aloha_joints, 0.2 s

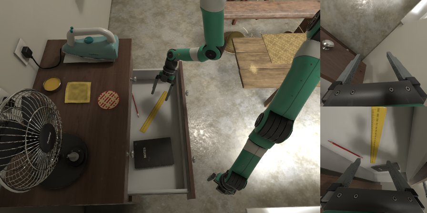R joints 80 -26 85 -136 67 69, 168 -255 95, 63 11 -77, -18 98 0, 80. L joints 9 43 5 0 -48 -9, 378 261 92, 0 0 -100, 0 100 0, 80. Torso joints 367. Base. Camera 619 103 1081, -36 -28 -89, -63 78 1
[0.161, 0.752, 0.079, -0.001, -0.831, -0.160, 1.00, 1.390, -0.452, 1.491, -2.372, 1.165, 1.210, 0.99, 0.367, 0.000, 0.000, 0.000]

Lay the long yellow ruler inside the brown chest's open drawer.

[0.162, 0.753, 0.078, 0.000, -0.830, -0.161, 1.00, 1.391, -0.562, 1.842, -2.420, 1.346, 1.380, 0.99, 0.367, 0.000, 0.000, 0.000]
